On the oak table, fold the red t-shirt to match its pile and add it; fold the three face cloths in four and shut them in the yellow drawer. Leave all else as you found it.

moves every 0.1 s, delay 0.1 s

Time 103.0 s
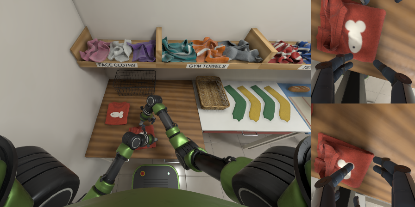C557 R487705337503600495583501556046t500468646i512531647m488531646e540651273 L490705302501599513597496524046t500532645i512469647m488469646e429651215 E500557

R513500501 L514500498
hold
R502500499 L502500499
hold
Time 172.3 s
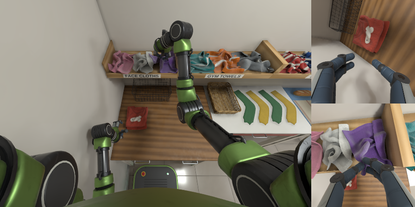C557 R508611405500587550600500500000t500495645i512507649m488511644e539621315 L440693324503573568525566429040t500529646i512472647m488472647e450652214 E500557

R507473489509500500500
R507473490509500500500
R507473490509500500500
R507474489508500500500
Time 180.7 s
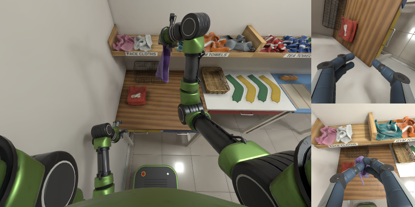C557 R514587396500570572600500500000t500495645i512507649m488511644e540623314 L439693324503573568525566429040t500529646i512472647m488472647e449652214 E500557

hold
hold
hold
hold
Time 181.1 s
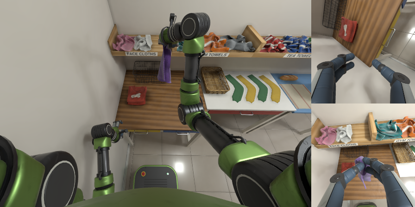C557 R514587396500570572600500500000t500495645i512507649m488511644e540623314 L439693324503573568525566429040t500529646i512472647m488472647e449652214 E500557

hold
hold
hold
hold
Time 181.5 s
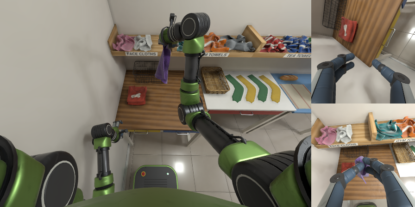C557 R514587396500570572600500500000t500495645i512507649m488511644e540623314 L439693324503573568525566429040t500529646i512472647m488472647e449652214 E500557

hold
hold
hold
hold
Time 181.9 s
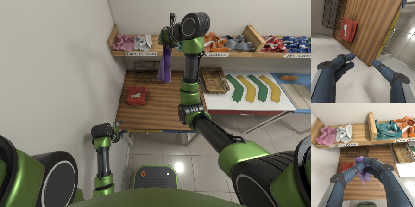C557 R514587396500570572600500500000t500495645i512507649m488511644e540623314 L439693324503573568525566429040t500529646i512472647m488472647e449652214 E500557

hold
hold
hold
hold
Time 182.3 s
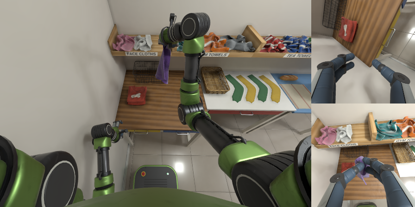C557 R514587396500570572600500500000t500495645i512507649m488511644e540623314 L439693324503573568525566429040t500529646i512472647m488472647e449652214 E500557

hold
hold
hold
hold
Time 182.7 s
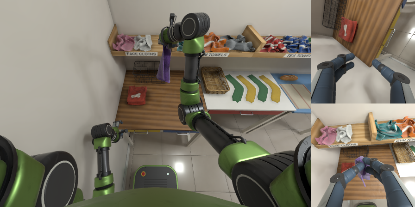C557 R514587396500570572600500500000t500495645i512507649m488511644e540623314 L439693324503573568525566429040t500529646i512472647m488472647e449652214 E500557

hold
hold
hold
hold
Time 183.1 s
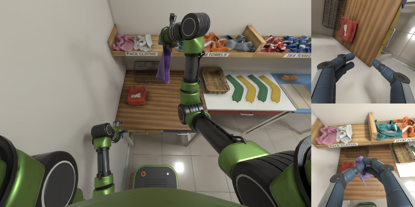C557 R514587396500570572600500500000t500495645i512507649m488511644e540623314 L439693324503573568525566429040t500529646i512472647m488472647e449652214 E500557

hold
hold
hold
hold
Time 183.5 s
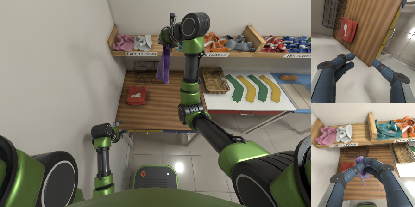C557 R514587396500570572600500500000t500495645i512507649m488511644e540623314 L439693324503573568525566429040t500529646i512472647m488472647e449652214 E500557

hold
hold
L503496501501498498500t500504500i500495500m500495500
L507492503503497496500t500513500i500487500m500487500
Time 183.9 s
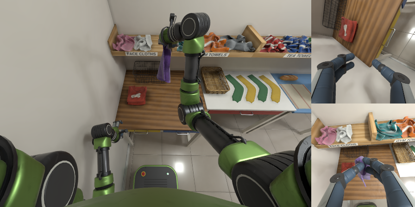C557 R514587396500570572600500500000t500495645i512507649m488511644e540623314 L439693324503573568525566429040t500529646i512472647m488472647e449652214 E500557

L511486505504494494500t500514500i500485500m500485500
L515482507506492492500i500489500
L519479509507490490500
L522477510508490488500
